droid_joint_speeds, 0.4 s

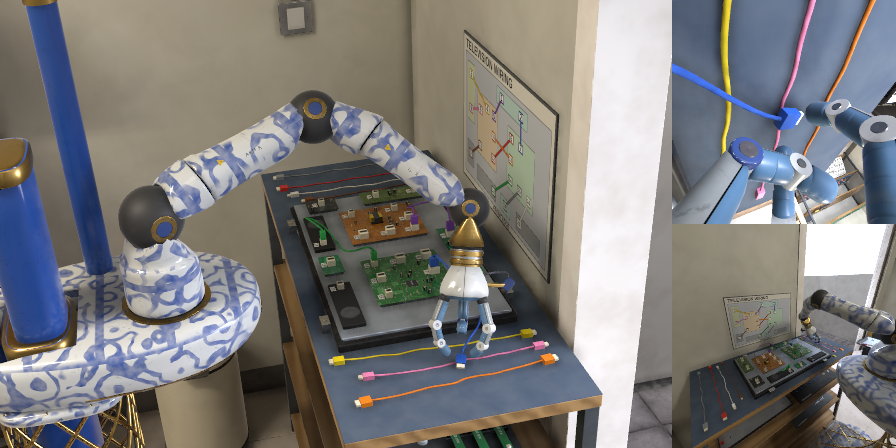R joints -21 68 -46 78 18 57 95, 563 -160 26, -21 -44 -87, -31 -82 48, 41, tips 0 29 102, 24 14 146, -25 14 147. Torso joints 590. Base. Camera 119 -1454 1053, 15 86 -49, 98 -21 -6

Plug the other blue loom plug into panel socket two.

[0.01, 0.05, 0.02, -0.03, 0.01, -0.02, 0.02, 0.71, 0.000, 0.000, 0.000, 0.000, 0.000, 0.000, 0.000, 0.000, 0.000, 0.000, 0.000, 0.000, 0.000]
